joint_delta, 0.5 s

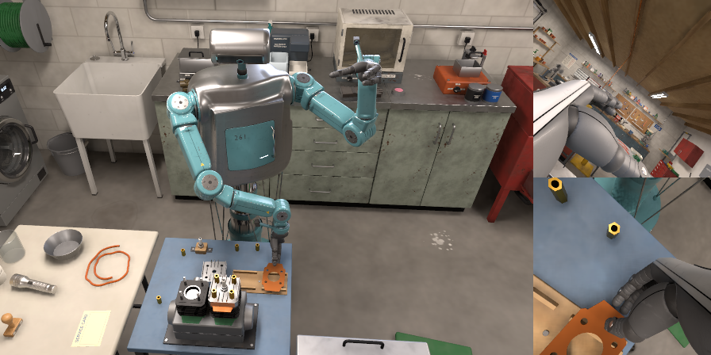R joints 55 0 -93 64 47 -72 -79, 437 -19 785, 63 -32 -71, -63 33 -71, 17, tips 15 30 124, 21 63 125, 4 61 125. L joints 75 22 -4 108 56 -69 85, 511 152 1552, 27 -96 5, -92 -28 -27, 96, tips 15 12 123, 21 -106 124, 4 -106 125. Torso joints 393. Base. Camera 1383 -418 2015, -73 28 -62, 36 93 0

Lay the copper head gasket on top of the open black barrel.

R505499507468510514471503t500500500i500500500m499505501 L500499499498500501499500 B500500500
